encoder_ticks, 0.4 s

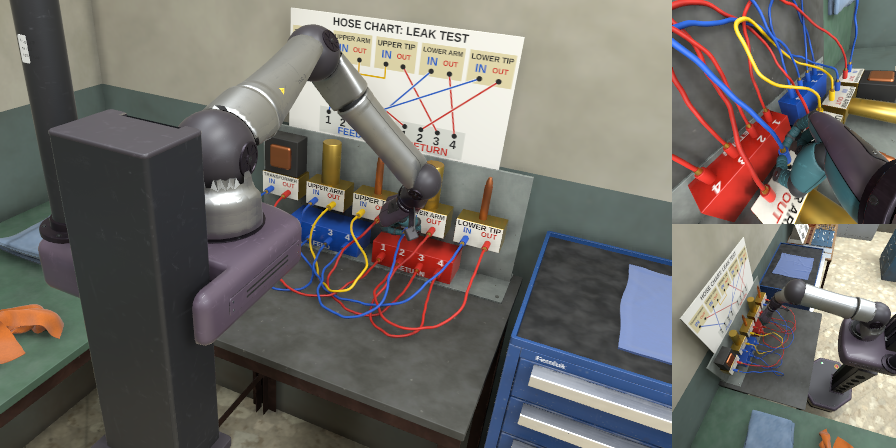R joints -5 78 -37 80 -71 -58 -19, 657 -109 122, 65 -23 -73, -2 95 -31, 4, tips 17 32 108, 18 57 110, 7 45 62, -10 44 55, -22 42 50. Torso joints 906. Base. Camera -553 -469 802, 80 36 -47, 44 -90 5
1991,2934,1626,2960,1242,1393,1829,4,17,32,108,18,57,110,7,45,62,-10,44,55,-22,42,50,906,0,0,2048

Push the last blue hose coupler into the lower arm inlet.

1996,2943,1624,2933,1228,1390,1843,0,17,39,103,21,44,101,7,45,62,-11,43,55,-22,42,50,906,0,0,2048
